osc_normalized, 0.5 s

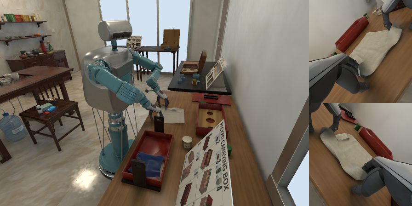R 393 -103 15, 0 0 -100, 98 21 0, 31, tips 15 24 124, 21 69 125, 4 69 125. L 395 107 16, 0 0 -100, -98 20 0, 30, tips 15 -24 125, 21 -69 125, 4 -69 125. Base. Camera 661 -1033 664, -25 85 -47, 96 27 -3

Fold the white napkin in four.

[-0.044, -0.007, -0.004, 0.000, 0.000, 0.000, 0.35, 0.000, 0.000, 0.000, 0.000, 0.000, 0.000, 0.000, 0.000, 0.000, -0.041, 0.008, -0.017, 0.000, 0.000, 0.000, 0.36, 0.000, 0.000, 0.000, 0.000, 0.000, 0.000, 0.000, 0.000, 0.000, 0.000, 0.000, 0.000]
